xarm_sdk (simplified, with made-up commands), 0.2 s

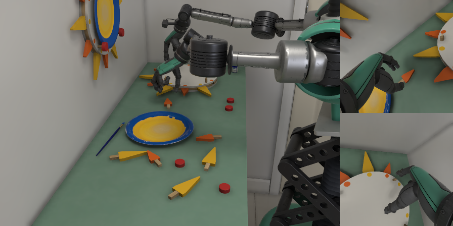R 731 -244 82, -19 6 -98, 90 -38 -20, 96, tips 15 -12 123, 24 104 125, 6 107 126, -10 40 66, -21 39 60. L 608 51 69, -1 -1 -100, -95 -31 1, 43, tips 15 -18 125, 24 -76 125, 6 -76 125, -10 -40 66, -21 -39 59. Base. Camera 18 1131 603, 42 -78 -46, -89 -46 -3
right.set_servo_cartesian([731.4, -243.7, 81.7, -168.5, 0.8, 67.2])
right.set_gripper_position(850)
right.move_thumb(14.6, -12.1, 122.8)
right.move_index(23.6, 103.9, 124.9)
right.move_middle(6.2, 106.5, 125.6)
right.move_ring(-9.7, 39.9, 65.9)
right.move_little(-21.3, 38.9, 59.7)
left.set_servo_cartesian([608.5, 51.0, 69.2, 179.2, -0.1, -71.8])
left.set_gripper_position(385)
left.move_thumb(14.7, -17.5, 124.7)
left.move_index(23.9, -75.7, 125.2)
left.move_middle(6.4, -76.1, 125.2)
left.move_ring(-9.9, -40.1, 66.0)
left.move_little(-21.4, -39.2, 59.3)
base.move(0.0, 0.0, 0.0)

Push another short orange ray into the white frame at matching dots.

right.set_servo_cartesian([731.2, -243.9, 81.8, -168.5, 0.8, 67.2])
right.move_index(23.8, 106.1, 124.1)
right.move_middle(6.1, 106.7, 125.5)
right.move_ring(-9.8, 39.9, 65.2)
right.move_little(-21.1, 38.9, 59.8)
left.set_servo_cartesian([607.8, 50.9, 42.7, 179.1, -0.1, -70.8])
left.set_gripper_position(383)
left.move_thumb(14.8, -17.5, 123.9)
left.move_index(23.8, -75.8, 125.2)
left.move_middle(6.4, -76.2, 125.1)
left.move_ring(-10.0, -40.2, 65.9)
left.move_little(-20.8, -39.3, 58.6)
